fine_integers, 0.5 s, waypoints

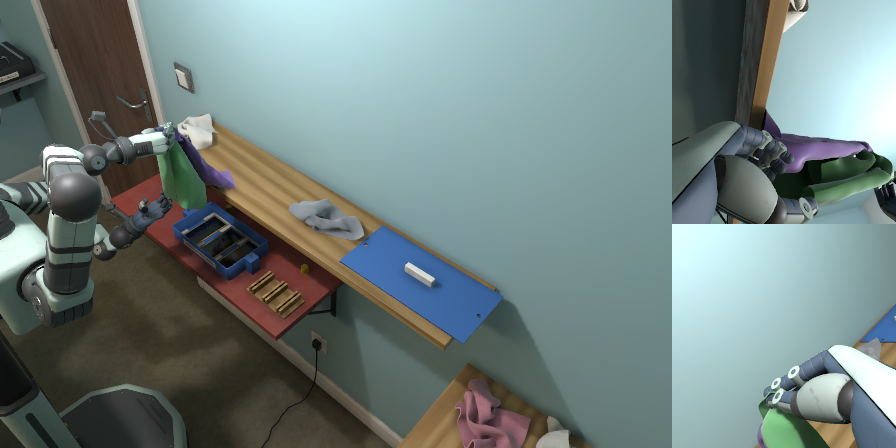R 475 -62 1381, 82 55 -16, 56 -83 1, 0, tips 14 43 104, 20 47 107, 4 36 104, -10 38 103. L 431 30 1121, -3 -50 87, -99 15 5, 37, tips 13 -15 104, 17 -64 105, 3 -64 106, -11 -65 102. Base. Camera -49 -1132 2116, 53 50 -69, 69 -72 1
47482,-6192,138057,-20458,-6387,-17551,0,1385,4280,10358,1981,4700,10691,375,3565,10417,-1017,3780,10254,43080,2975,112137,4100,-3917,13730,3673,1271,-1476,10432,1748,-6418,10521,302,-6399,10553,-1053,-6454,10213,0,0,0

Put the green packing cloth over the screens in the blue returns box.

47415,-4809,138092,-21128,-4875,-18547,0,1709,7261,8502,1488,2097,9476,489,2819,9903,-1016,3849,10251,42635,-232,109792,1853,-2188,13509,3692,1241,-1450,10443,1746,-6395,10520,302,-6344,10508,-1055,-6486,10210,26,-10,-2
